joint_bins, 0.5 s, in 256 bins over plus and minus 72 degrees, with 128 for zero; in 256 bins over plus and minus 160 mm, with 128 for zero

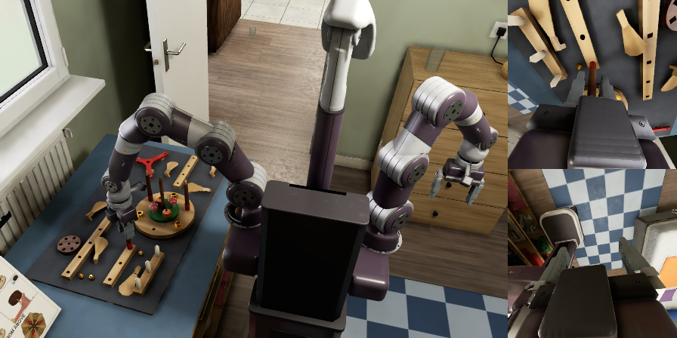R joints 51 0 6 127 1 48 -51, 234 -375 310, 0 0 -100, 0 -100 0, 94. L joints 96 32 20 103 -1 24 52, 21 586 112, -1 0 -100, 55 83 -1, 30. Torso joints 666. Base. Camera -796 49 1166, 75 13 -65, 21 -98 5

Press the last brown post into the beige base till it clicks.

128 128 128 128 128 128 128 255 128 128 128 128 130 128 126 3 128 128 128 128
